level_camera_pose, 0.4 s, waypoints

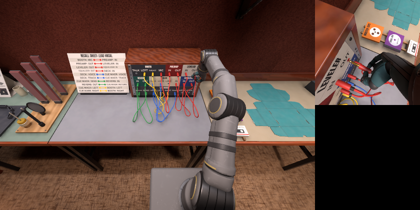R 232 493 651, -54 72 44, 77 63 -10, 1, tips 15 31 90, 15 51 91, 5 38 53. Base. Head 0 49. Camera 710, 0 75 66, 100 0 0
R558623413446572544577563490001t500500500i500500500m500500500 B500500500 E500500

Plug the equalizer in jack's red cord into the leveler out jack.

R558623415447572544577563490001t501504498i501496498
